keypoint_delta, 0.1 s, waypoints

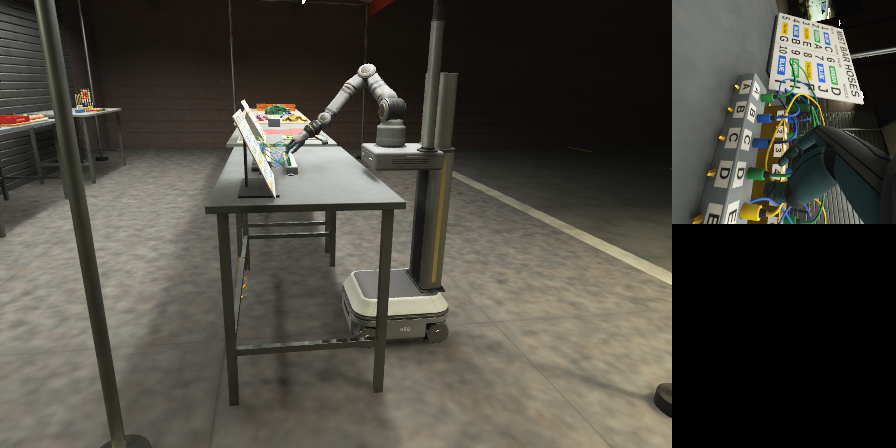R -208 303 2029, -57 79 23, -54 -15 -83, 14, tips 12 21 104, 12 58 105, 6 36 62. Base. Camera 1203, 1 31 95, 100 -2 0

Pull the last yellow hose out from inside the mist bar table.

R531393536501499500501500500t501500500i500499500m500500500 B500500500
